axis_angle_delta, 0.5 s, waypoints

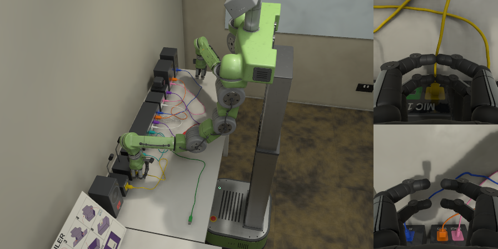R 355 -521 926, 1 0 -100, -1 100 0, 14, tips 19 -15 131, 18 15 131, -18 15 131, -18 -15 131. L 488 317 888, -11 0 -99, 0 100 0, 0, tips 19 7 132, 18 -7 132, -18 -8 131, -18 7 131. Base. Camera -33 1261 2249, 20 -69 -70, -97 -24 -4

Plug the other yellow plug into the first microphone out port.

right position: 0.1 0.0 0.0; gripper: 1.5; thumb: 0.0 0.0 -0.1; index: 0.0 0.0 0.0; middle: 0.0 0.0 0.0; ring: 0.0 0.0 0.0
left position: 0.5 0.0 0.2; rotation: 0.53 -0.70 -0.47 0.2; gripper: 1.3; thumb: 0.0 0.9 -0.1; index: 0.0 -0.9 -0.1; middle: 0.0 -0.8 0.0; ring: 0.0 0.9 0.0
base: 0.0 0.0 0.0
